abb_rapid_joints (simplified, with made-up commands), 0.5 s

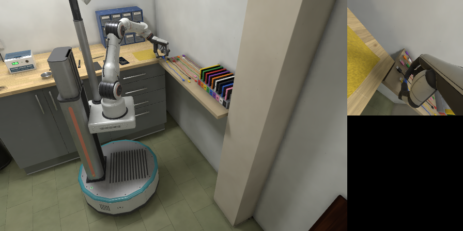R joints -64 23 88 -68 72 42, 467 495 934, 14 -31 -94, 96 29 4, 2, tips 25 50 154, 27 81 156, 9 64 89, -14 61 79, -31 60 72. Torso joints 394. Base. Camera 232 -1282 1728, 14 78 -61, 98 -18 -1
MoveAbsJ [-64.1,23.1,88.1,-67.6,71.9,42.4], v10, fine, tool0;
g_MoveTo 1.6;
Set_thumb [25.2,49.7,153.9];
Set_index [26.5,81.5,156.3];
Set_middle [9.5,63.7,89.3];
Set_ring [-14.3,61.0,79.3];
Set_little [-31.4,59.7,72.1];
Set_torso [394.3];
Set_base [0.0,0.0,0.0];

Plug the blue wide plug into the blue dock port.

MoveAbsJ [-65.1,26.1,87.9,-68.0,69.8,46.1], v80, fine, tool0;
g_MoveTo 0.0;
Set_thumb [26.3,58.7,150.5];
Set_index [28.0,71.6,151.3];
Set_middle [9.5,62.9,89.6];
Set_ring [-14.5,61.4,78.8];
Set_little [-30.9,59.6,72.1];
Set_base [0.2,-0.2,0.0];
